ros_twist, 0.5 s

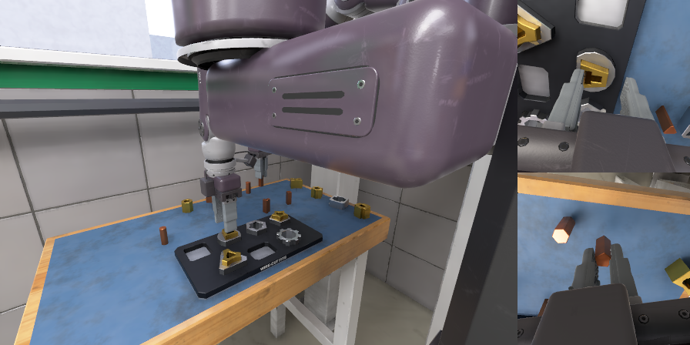R 546 -166 869, 1 0 -100, 30 -95 0, 17. L 320 100 859, 0 -2 -100, 100 -3 0, 43. Base. Camera -139 320 1134, 78 -55 -29, -57 -82 -1

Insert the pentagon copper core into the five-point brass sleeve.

right_twist: {linear: {x: -0.180, y: 0.083, z: 0.056}, angular: {x: 0.00, y: 0.00, z: -0.14}}
right_gripper: {position: 0.000}
left_twist: {linear: {x: 0.216, y: 0.018, z: 0.012}, angular: {x: 0.05, y: -0.03, z: -0.90}}
left_gripper: {position: 0.049}
cmd_vel: {linear: {x: 0.000, y: 0.000}, angular: {z: 0.000}}
